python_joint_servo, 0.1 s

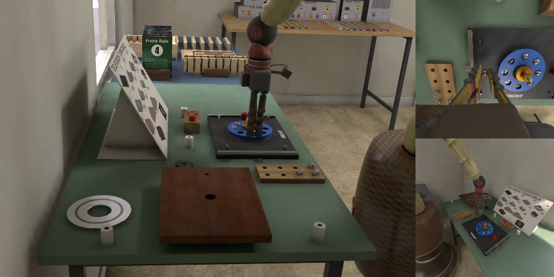R joints 12 7 34 104 1 34 -36, 502 -101 78, 0 0 -100, 39 -92 0, 17. Torso joints 181. Base. Camera 302 1187 577, 23 -89 -38, -96 -27 4
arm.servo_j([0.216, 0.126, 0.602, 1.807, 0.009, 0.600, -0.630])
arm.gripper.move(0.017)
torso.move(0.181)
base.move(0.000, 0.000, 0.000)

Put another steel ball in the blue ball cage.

arm.servo_j([0.274, 0.199, 0.572, 1.713, -0.007, 0.645, -0.762])
arm.gripper.move(0.010)
